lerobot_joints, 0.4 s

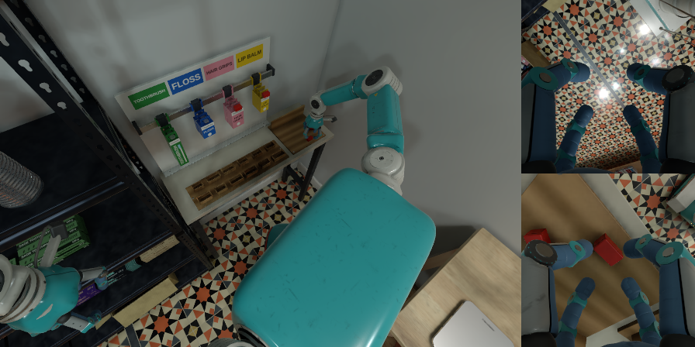R joints 70 80 -116 77 115 -44 -84, 392 -584 46, -1 1 -100, 15 99 0, 41, tips 0 -27 123, 27 0 123, 0 28 123, -27 0 123. L joints 110 95 -64 114 -51 115 -37, 294 359 516, 1 0 -100, 0 -100 0, 48, tips 0 31 123, 30 0 124, 0 -30 124, -30 0 124. Torso joints 576. Base. Camera 61 186 976, 33 -39 -86, -75 -67 1
{"right_j1.pos": 70.4, "right_j2.pos": 80.4, "right_j3.pos": -116.4, "right_j4.pos": 77.3, "right_j5.pos": 115.3, "right_j6.pos": -43.7, "right_j7.pos": -83.5, "right_grip.pos": 33, "right_thumb_x.pos": 0.0, "right_thumb_y.pos": -27.3, "right_thumb_z.pos": 122.7, "right_index_x.pos": 27.1, "right_index_y.pos": 0.0, "right_index_z.pos": 122.8, "right_middle_x.pos": 0.0, "right_middle_y.pos": 27.5, "right_middle_z.pos": 122.9, "right_ring_x.pos": -27.5, "right_ring_y.pos": 0.0, "right_ring_z.pos": 122.7, "left_j1.pos": 110.0, "left_j2.pos": 94.9, "left_j3.pos": -64.2, "left_j4.pos": 113.7, "left_j5.pos": -51.0, "left_j6.pos": 114.9, "left_j7.pos": -36.8, "left_grip.pos": 38, "left_thumb_x.pos": 0.0, "left_thumb_y.pos": 30.8, "left_thumb_z.pos": 123.2, "left_index_x.pos": 30.4, "left_index_y.pos": 0.0, "left_index_z.pos": 123.5, "left_middle_x.pos": 0.0, "left_middle_y.pos": -30.3, "left_middle_z.pos": 123.5, "left_ring_x.pos": -30.4, "left_ring_y.pos": 0.0, "left_ring_z.pos": 123.5, "t1.pos": 575.9, "forward.pos": 0.0, "left.pos": 0.0, "turn_left.pos": 0.0}

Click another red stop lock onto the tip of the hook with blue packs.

{"right_j1.pos": 69.2, "right_j2.pos": 79.4, "right_j3.pos": -116.3, "right_j4.pos": 76.2, "right_j5.pos": 116.1, "right_j6.pos": -42.9, "right_j7.pos": -81.2, "right_grip.pos": 33, "right_thumb_x.pos": 0.0, "right_thumb_y.pos": -27.2, "right_thumb_z.pos": 122.5, "right_index_x.pos": 26.5, "right_index_y.pos": 0.0, "right_index_z.pos": 122.1, "right_middle_x.pos": 0.0, "right_middle_y.pos": 27.4, "right_middle_z.pos": 123.0, "right_ring_x.pos": -27.6, "right_ring_y.pos": 0.0, "right_ring_z.pos": 122.8, "left_j1.pos": 110.0, "left_j2.pos": 94.9, "left_j3.pos": -64.2, "left_j4.pos": 113.7, "left_j5.pos": -50.9, "left_j6.pos": 114.9, "left_j7.pos": -36.7, "left_grip.pos": 38, "left_thumb_x.pos": 0.0, "left_thumb_y.pos": 31.1, "left_thumb_z.pos": 123.3, "left_index_x.pos": 30.7, "left_index_y.pos": 0.0, "left_index_z.pos": 123.6, "left_middle_x.pos": 0.0, "left_middle_y.pos": -30.7, "left_middle_z.pos": 123.6, "left_ring_x.pos": -30.7, "left_ring_y.pos": 0.0, "left_ring_z.pos": 123.6, "t1.pos": 575.9, "forward.pos": -0.1, "left.pos": 0.0, "turn_left.pos": 0.0}
